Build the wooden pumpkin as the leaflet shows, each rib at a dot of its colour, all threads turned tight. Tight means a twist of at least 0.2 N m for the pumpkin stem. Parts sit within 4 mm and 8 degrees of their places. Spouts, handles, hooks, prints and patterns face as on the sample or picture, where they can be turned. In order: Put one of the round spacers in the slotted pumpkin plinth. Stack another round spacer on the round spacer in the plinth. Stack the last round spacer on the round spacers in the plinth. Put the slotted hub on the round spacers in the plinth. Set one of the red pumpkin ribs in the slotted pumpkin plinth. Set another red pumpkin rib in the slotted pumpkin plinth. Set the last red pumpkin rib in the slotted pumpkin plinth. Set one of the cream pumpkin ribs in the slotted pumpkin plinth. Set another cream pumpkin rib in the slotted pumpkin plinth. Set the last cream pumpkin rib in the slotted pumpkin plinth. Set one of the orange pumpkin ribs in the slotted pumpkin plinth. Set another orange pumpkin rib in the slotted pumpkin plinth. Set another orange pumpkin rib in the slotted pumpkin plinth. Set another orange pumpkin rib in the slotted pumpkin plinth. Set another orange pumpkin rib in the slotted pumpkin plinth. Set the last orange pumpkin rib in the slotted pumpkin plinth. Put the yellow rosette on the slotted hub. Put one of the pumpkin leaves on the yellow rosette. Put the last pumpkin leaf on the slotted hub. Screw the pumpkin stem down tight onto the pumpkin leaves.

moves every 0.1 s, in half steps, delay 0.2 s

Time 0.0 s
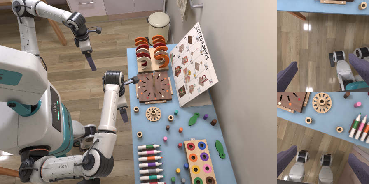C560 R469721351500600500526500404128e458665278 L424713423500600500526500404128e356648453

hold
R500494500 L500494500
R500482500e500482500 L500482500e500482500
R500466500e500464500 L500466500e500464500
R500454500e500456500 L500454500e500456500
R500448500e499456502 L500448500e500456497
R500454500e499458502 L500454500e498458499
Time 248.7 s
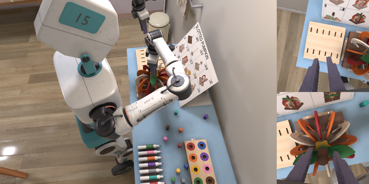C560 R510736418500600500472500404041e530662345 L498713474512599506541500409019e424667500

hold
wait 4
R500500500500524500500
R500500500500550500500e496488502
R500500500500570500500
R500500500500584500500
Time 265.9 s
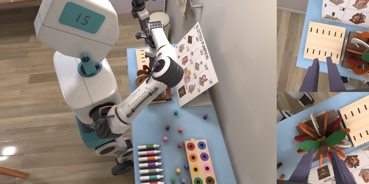C560 R512719415500600500547500588042e517634340 L498713474512599505541500409019e424667500

R528492453
R520500470
R510504485
hold
hold
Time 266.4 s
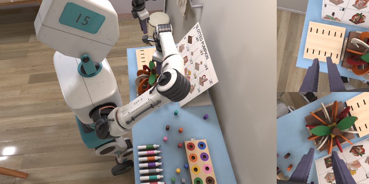C560 R519715403500600500547500588042e520633329 L498713474512599506541500409019e424667500

hold
hold
hold
hold
hold
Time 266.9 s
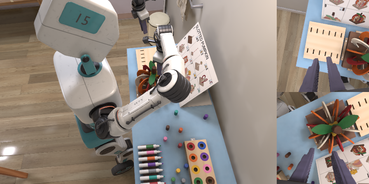C560 R519715403500600500547500588042e520633329 L498713474512599506541500409019e424667500

hold
hold
hold
hold
hold
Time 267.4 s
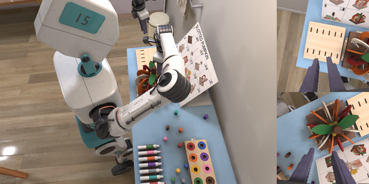C560 R519715403500600500547500588042e520633329 L498713474512599506541500409019e424667500

done
